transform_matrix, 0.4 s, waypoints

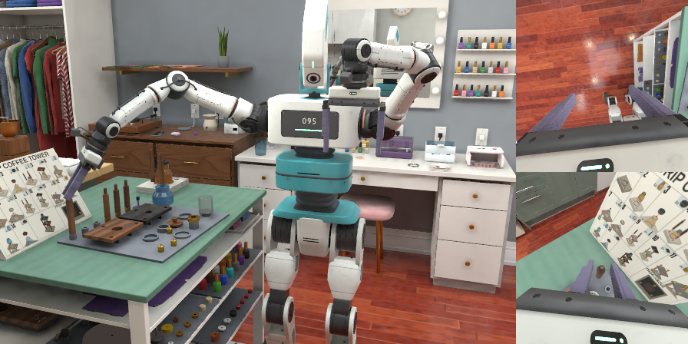R 526 -729 169, 39 -41 -82, -72 -69 0, 40. L 497 195 375, 0 0 -100, 0 -100 0, 128. Base. Camera 1813 364 654, -92 -30 -25, -31 95 0
right matrix: 0.571 -0.720 0.395 0.526 -0.594 -0.694 -0.406 -0.729 0.566 -0.003 -0.824 0.169; gripper: 0.040
left matrix: 1.000 0.001 0.000 0.497 0.001 -1.000 -0.001 0.195 0.000 0.001 -1.000 0.375; gripper: 0.128
base: 0.000 0.000 0.000

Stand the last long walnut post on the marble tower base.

right matrix: 0.571 -0.719 0.396 0.525 -0.593 -0.695 -0.406 -0.728 0.567 -0.003 -0.823 0.123
